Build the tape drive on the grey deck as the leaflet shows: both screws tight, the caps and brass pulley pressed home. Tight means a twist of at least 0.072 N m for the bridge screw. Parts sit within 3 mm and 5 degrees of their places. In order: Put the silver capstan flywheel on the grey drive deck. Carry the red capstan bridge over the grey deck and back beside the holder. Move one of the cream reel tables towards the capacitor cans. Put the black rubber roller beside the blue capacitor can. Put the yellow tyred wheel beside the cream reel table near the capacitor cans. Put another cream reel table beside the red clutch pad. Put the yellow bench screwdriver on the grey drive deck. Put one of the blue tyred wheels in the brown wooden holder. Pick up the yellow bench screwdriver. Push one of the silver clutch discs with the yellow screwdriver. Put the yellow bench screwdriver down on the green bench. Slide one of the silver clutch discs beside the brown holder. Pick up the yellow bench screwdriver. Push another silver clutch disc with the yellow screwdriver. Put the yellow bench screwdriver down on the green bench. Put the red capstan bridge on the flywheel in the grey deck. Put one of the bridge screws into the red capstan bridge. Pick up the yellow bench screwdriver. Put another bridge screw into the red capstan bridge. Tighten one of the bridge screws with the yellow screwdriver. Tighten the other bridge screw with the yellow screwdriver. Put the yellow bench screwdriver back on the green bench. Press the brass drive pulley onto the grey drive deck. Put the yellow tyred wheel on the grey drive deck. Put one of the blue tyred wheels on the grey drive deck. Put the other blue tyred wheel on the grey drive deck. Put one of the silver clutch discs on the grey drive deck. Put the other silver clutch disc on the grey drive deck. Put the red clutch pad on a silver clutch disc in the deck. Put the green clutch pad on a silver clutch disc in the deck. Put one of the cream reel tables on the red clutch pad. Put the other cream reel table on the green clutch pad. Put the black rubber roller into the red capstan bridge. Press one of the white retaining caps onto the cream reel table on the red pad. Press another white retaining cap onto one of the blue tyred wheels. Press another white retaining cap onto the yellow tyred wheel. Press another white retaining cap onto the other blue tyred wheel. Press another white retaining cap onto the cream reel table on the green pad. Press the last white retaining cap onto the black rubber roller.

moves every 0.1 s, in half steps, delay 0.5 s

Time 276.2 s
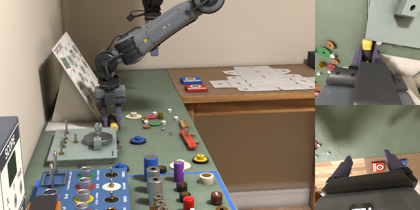C515 R494590756499600497486503599094e495490832 L462630647502600505400502496032e537527643

L530420484498552501500
L540450483497552499500
L527476492499532498500
L509496496
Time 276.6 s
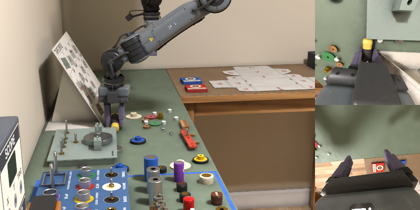C515 R493590757499600497486502599094e495490832 L465625647497600503401497513029e545526638

hold
hold
L500500500
L500500500500500500530
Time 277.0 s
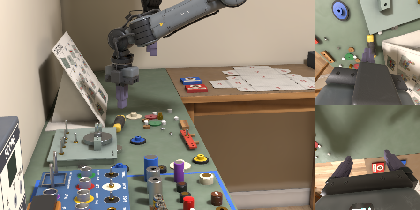C515 R493590756499600497486503599094e495489832 L471612644497600502410496543000e554523632

L505502485
L516506464
L528510443497498499500
L534514425497498497500
